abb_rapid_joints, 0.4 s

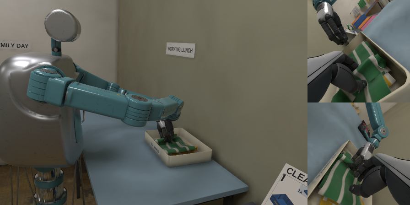R joints 82 16 -87 67 98 -46 -51, 575 16 111, 24 5 -97, 3 100 6, 21, tips 15 27 124, 21 64 125, 4 62 125. L joints 63 31 -68 58 109 -52 -72, 578 142 26, 10 -18 -98, -24 95 -20, 19, tips 15 -34 124, 21 -67 125, 4 -69 125. Torso joints 348. Base. Camera 223 -1057 551, 22 94 -24, 97 -22 5
T_ROB_R: MoveAbsJ [82.0,16.0,-86.6,66.8,97.9,-45.8,-50.7], vmax, fine, tool0;
T_ROB_R: g_MoveTo 20.7;
T_ROB_R: Set_thumb [15.1,27.3,124.4];
T_ROB_R: Set_index [20.7,63.8,125.2];
T_ROB_R: Set_middle [4.4,62.2,125.2];
T_ROB_L: MoveAbsJ [63.2,30.6,-68.0,58.5,108.9,-51.8,-71.7], vmax, fine, tool0;
T_ROB_L: g_MoveTo 19.0;
T_ROB_L: Set_thumb [15.3,-33.7,123.7];
T_ROB_L: Set_index [20.8,-66.9,124.8];
T_ROB_L: Set_middle [4.2,-68.5,125.0];
Set_torso [348.1];
Set_base [0.0,0.0,0.0];

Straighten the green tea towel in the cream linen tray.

T_ROB_R: MoveAbsJ [77.4,8.2,-85.2,54.1,98.4,-44.6,-58.5], vmax, fine, tool0;
T_ROB_R: g_MoveTo 6.0;
T_ROB_R: Set_thumb [15.2,35.5,124.4];
T_ROB_R: Set_index [20.7,56.3,125.3];
T_ROB_R: Set_middle [4.4,54.2,125.2];
T_ROB_L: MoveAbsJ [63.1,30.5,-67.9,58.3,109.0,-51.8,-71.9], vmax, fine, tool0;
T_ROB_L: g_MoveTo 22.1;
T_ROB_L: Set_thumb [15.4,-30.6,124.5];
T_ROB_L: Set_index [20.7,-66.7,125.0];
T_ROB_L: Set_middle [4.2,-69.1,124.3];
Set_base [-0.1,0.0,0.0];
